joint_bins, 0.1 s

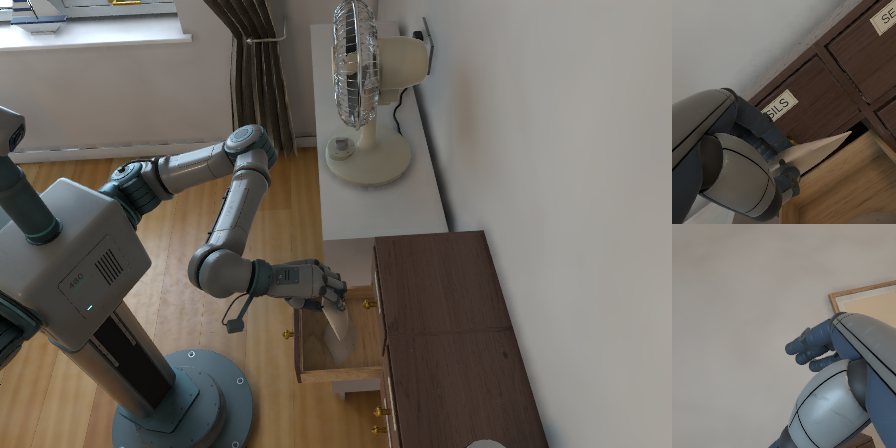R joints 151 94 108 125 -58 -59 95, 290 -207 1549, 50 86 -15, 71 -30 64, 93, tips 15 -10 122, 21 103 119, 4 105 123, -13 105 119, -28 101 98. L joints 112 36 89 105 -88 -129 135, 605 128 1211, 40 24 -89, -76 -45 -46, 12, tips 16 -45 118, 21 -72 123, 4 -71 122, -13 -67 119, -28 -71 108. Torso joints 836. Camera 835 -261 2050, -29 54 -79, 89 45 -2

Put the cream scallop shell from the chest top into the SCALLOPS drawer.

128 128 128 128 128 128 128 255 128 128 128 128 128 128 128 128 128 128 128 128 128 128 128 123 130 127 130 123 134 127 0 128 128 128 128 128 128 128 128 128 128 128 128 128 128 128 128
